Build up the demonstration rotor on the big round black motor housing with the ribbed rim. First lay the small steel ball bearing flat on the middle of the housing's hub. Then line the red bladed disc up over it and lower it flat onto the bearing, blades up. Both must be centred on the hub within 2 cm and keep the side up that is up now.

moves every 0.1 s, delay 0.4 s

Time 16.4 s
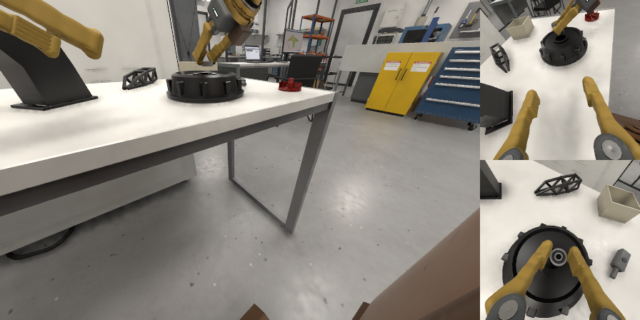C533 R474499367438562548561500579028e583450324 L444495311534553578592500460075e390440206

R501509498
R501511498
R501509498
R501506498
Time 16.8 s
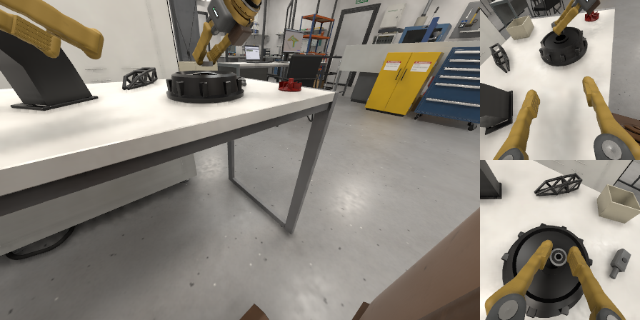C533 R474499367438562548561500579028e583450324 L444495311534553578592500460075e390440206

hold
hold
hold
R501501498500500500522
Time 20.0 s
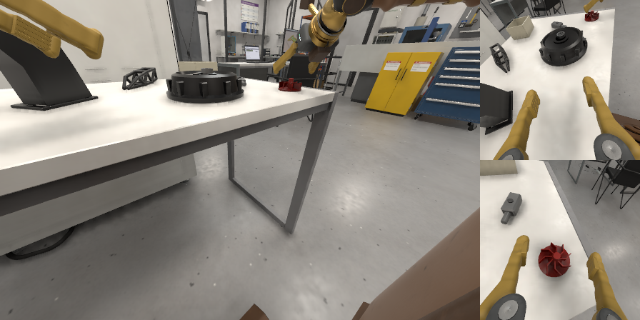C533 R536505389484559579598500520100e613472306 L444495311534553578592500460075e390440206

R499522504501500500500
R500519502
R501515500
R501509499
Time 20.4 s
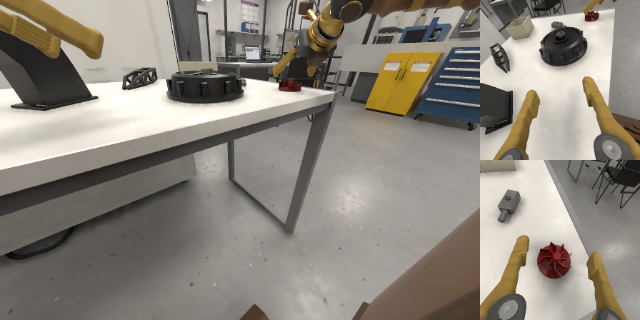C533 R536508390484559579598500520100e612472306 L444495311534553578592500460075e390440206

hold
hold
R501499499500500500488
hold
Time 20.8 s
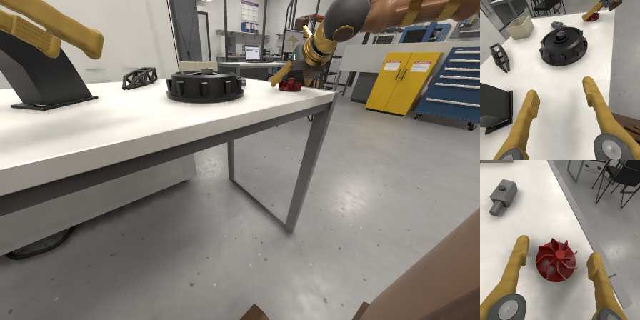C533 R536514391484559579598500519100e611471307 L444495311534553578592500460075e390440206

R502500499
hold
R502500498500500500472
hold
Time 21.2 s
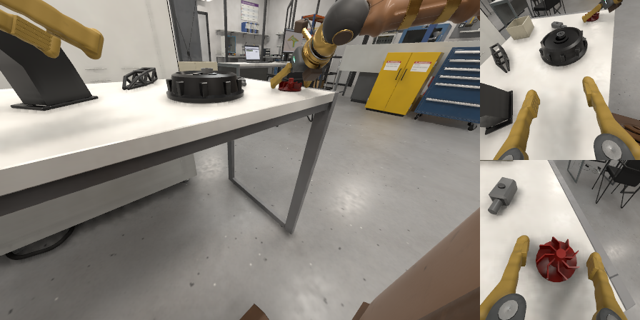C533 R536515391484559579598500519094e611471307 L444495311534553578592500460075e390440206

hold
R501500499
hold
hold
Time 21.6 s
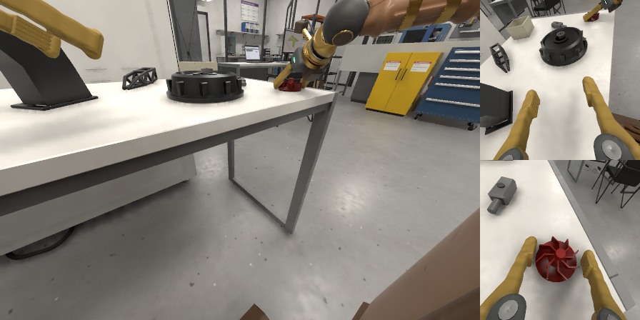C533 R536515391484559579598500519071e611471307 L444495311534553578592500460075e390440206

hold
R499491498
R495481496
R484469492500496500500
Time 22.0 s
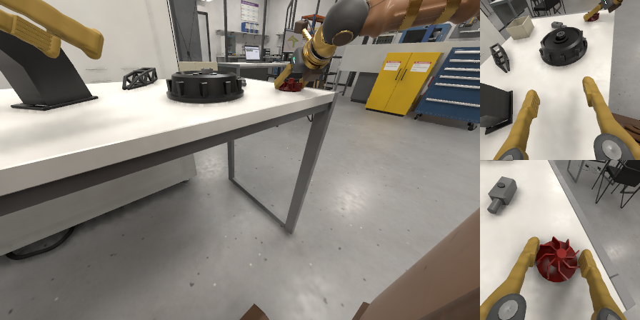C533 R536515391484559579598500519070e611471308 L444495311534553578592500460075e390440206

R472463488500493500500
R459463483500488500500
R450466480500486500500
R445471477500484500500
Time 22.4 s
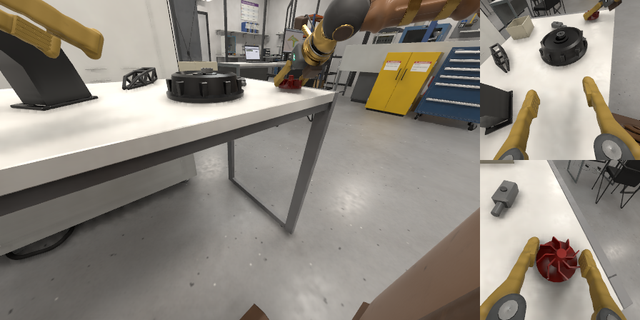C533 R535512390484559579598500520070e611471308 L444495311534553578592500460075e390440206

R442476476500483500500
R441481475500482500500
R439484474500482500500
R439488474500482500500
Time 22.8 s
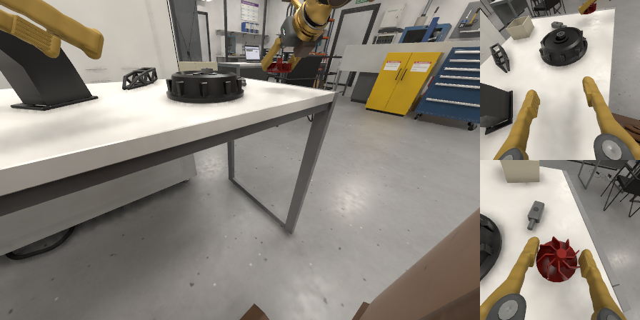C533 R521501386475559577595500532070e608467311 L444495311534553578592500460075e390440206

R439491474499483501500
R440496474499484501500
R443499475500486501500
R453503479500490500500
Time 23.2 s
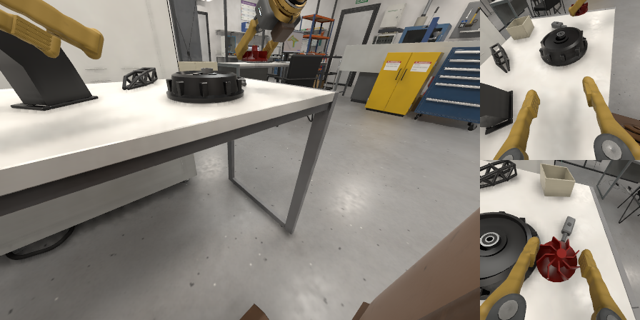C533 R502495378461559571587499549070e600458316 L444495311534553578592500460075e390440206

R465505484
R478505489
R487504493
R494502496
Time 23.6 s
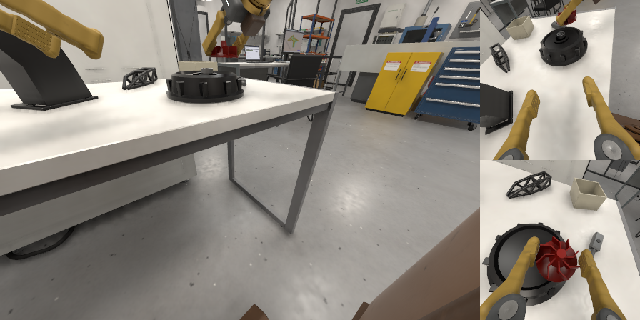C533 R482494370449559563577500563070e588451322 L444495311534553578592500460075e390440206

hold
hold
hold
R500504499
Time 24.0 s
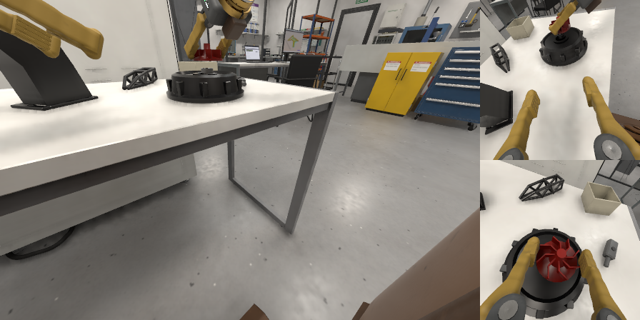C533 R474496367447559561575500566070e580448324 L444495311534553578592500460075e390440206

R500509499
R500511499
R500510499
hold
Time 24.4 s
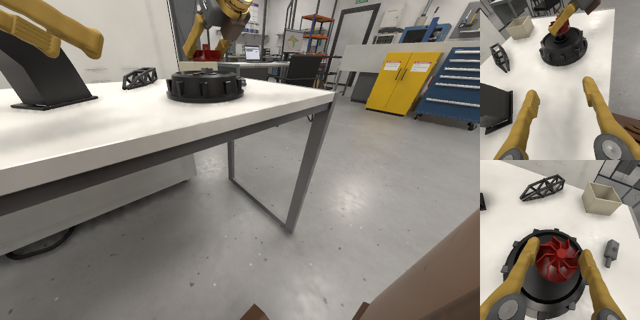C533 R474496367447559561575500566070e579448325 L444495311534553578592500460075e390440206

hold
hold
hold
R501500499500500500530
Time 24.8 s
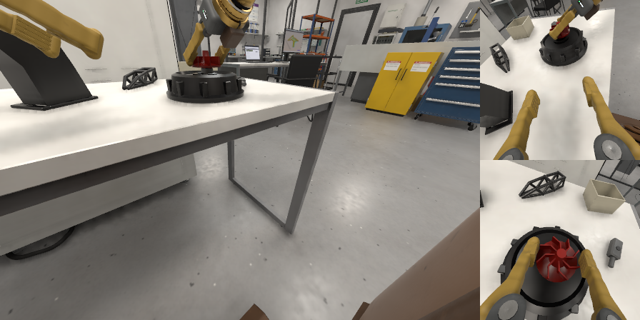C533 R473499367447559561575500566070e578449325 L444495311534553578592500460075e390440206

hold
hold
hold
R503495497
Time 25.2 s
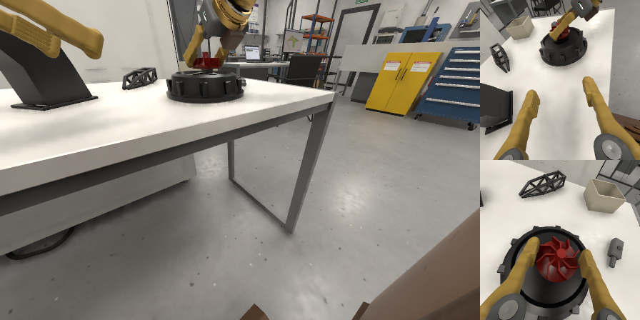C533 R473500367447559561575500566070e578450325 L444495311534553578592500460075e390440206

R507485493
R512473486
R520462477
R526458470
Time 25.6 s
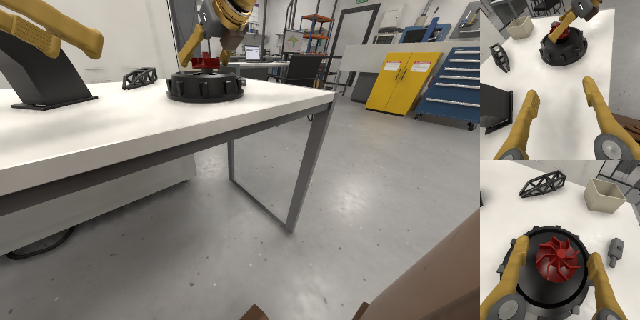C533 R473500367447559561575500566100e578450325 L444495311534553578592500460075e390440206

R530459465
R530465466
R526473470
R520480477
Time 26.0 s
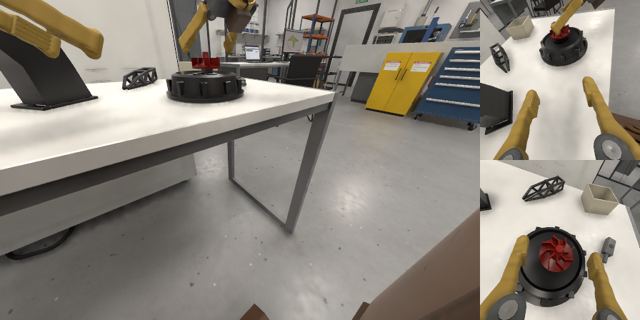C533 R477491363447559561575500566100e582448323 L444495311534553578592500460075e390440206

R512488486
hold
hold
R502499498
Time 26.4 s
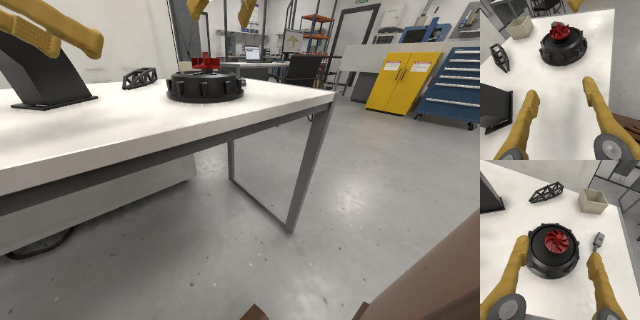C533 R486481353447559561575500566100e592448318 L444495311534553578592500460075e390440206

hold
hold
R501499499
hold
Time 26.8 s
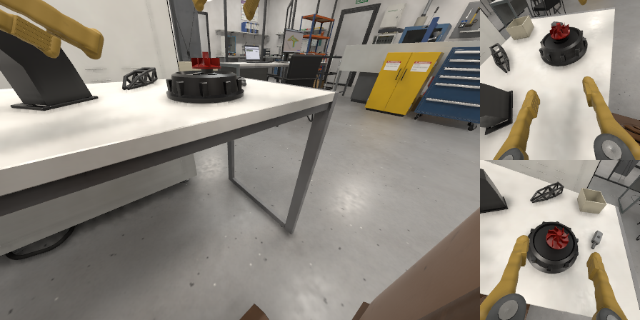C533 R488479350447559561575500566100e595448317 L444495311534553578592500460075e390440206

hold
hold
hold
hold
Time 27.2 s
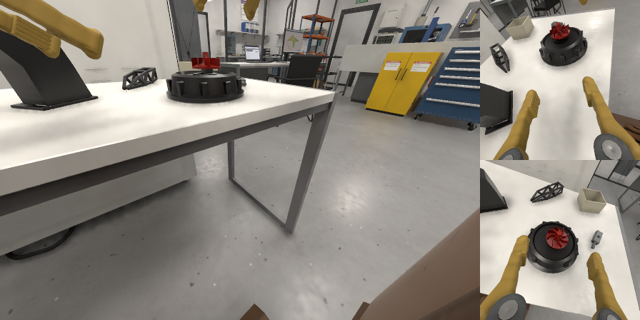C533 R488479350447559561575500566100e595448317 L444495311534553578592500460075e390440206

hold
hold
hold
hold
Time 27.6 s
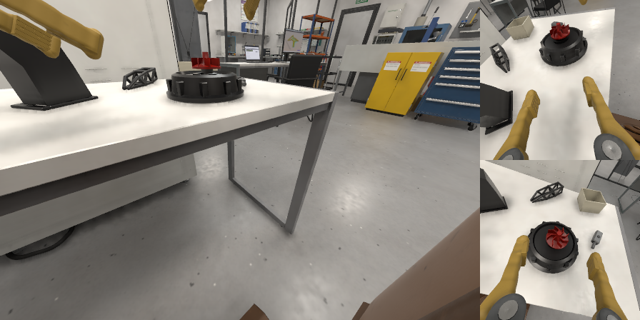C533 R488479350447559561575500566100e595448317 L444495311534553578592500460075e390440206

hold
hold
hold
hold
